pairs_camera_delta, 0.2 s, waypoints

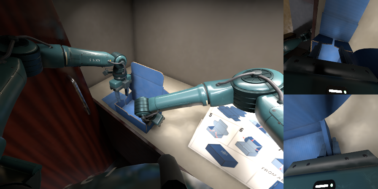R 75 131 577, 34 41 85, 76 42 -50, 12. L -105 13 618, 0 79 61, 59 -49 64, 55. Base. Head 12 42. Camera 506, 0 -74 -67

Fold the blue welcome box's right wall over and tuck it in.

R: position x=+1 y=-4 z=-3 rotation rx=+1.3 ry=+1.9 rz=-1.9 grip=-1 | L: position x=-4 y=+14 z=+10 rotation rx=-1.5 ry=-0.6 rz=+0.7 grip=+1
